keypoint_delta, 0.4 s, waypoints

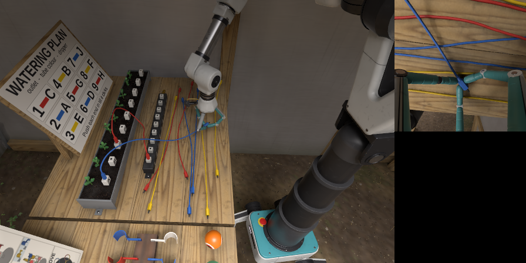R 44 799 702, 0 100 0, 43 -1 90, 13, tips 0 -12 166, 13 8 167, -10 5 166. Base. Camera 786, 0 76 66, 100 -1 0

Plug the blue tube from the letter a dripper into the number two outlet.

R500474501505500509495500487t500502499i495497498m502500499 B500500500
